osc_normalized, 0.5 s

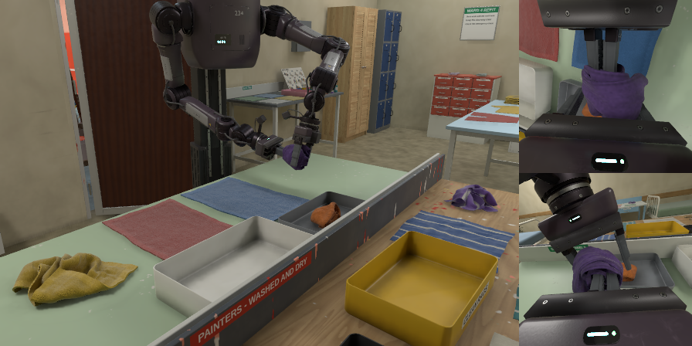R 487 61 193, 83 50 -24, 50 -86 -5, 4. L 505 73 174, 2 -26 -96, -50 83 -24, 79. Base. Camera 1564 -671 562, -83 46 -31, 49 87 0

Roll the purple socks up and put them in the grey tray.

[0.000, 0.000, 0.000, 0.000, 0.000, 0.000, 0.91, 0.002, 0.000, -0.002, -0.003, 0.007, -0.001, -0.17, 0.000, 0.000, 0.000]
